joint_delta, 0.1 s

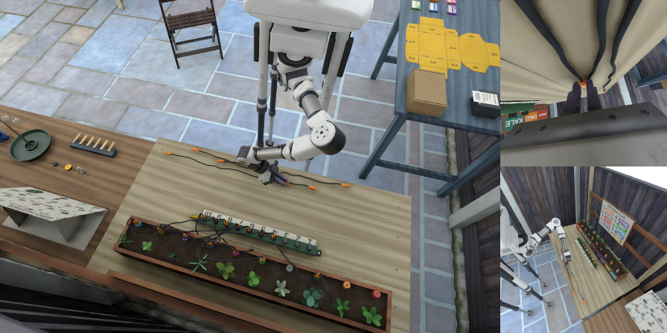R joints -35 101 128 129 -79 -104 -4, 553 65 19, 0 77 -64, -100 0 1, 12. Torso joints 651. Base. Camera 1146 114 1151, -48 -16 -86, -29 96 -2

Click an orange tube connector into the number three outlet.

R484508487509502509492488 B500500500
